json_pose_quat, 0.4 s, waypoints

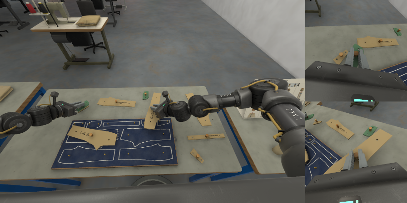R 537 -29 95, 58 56 -59, 69 -72 0, 14. L 582 413 94, 75 -34 -56, -42 -91 0, 14. Base. Camera 126 -3 659, 63 -3 -78, -5 -100 0
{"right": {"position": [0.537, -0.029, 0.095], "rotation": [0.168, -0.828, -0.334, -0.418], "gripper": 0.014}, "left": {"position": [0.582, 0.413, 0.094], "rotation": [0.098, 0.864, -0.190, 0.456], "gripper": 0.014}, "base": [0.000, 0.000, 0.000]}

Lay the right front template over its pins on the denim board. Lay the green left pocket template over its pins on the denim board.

{"right": {"position": [0.493, -0.011, 0.095], "rotation": [0.258, -0.729, -0.515, -0.369], "gripper": 0.000}, "left": {"position": [0.524, 0.368, 0.093], "rotation": [0.203, 0.797, -0.383, 0.421], "gripper": 0.000}}
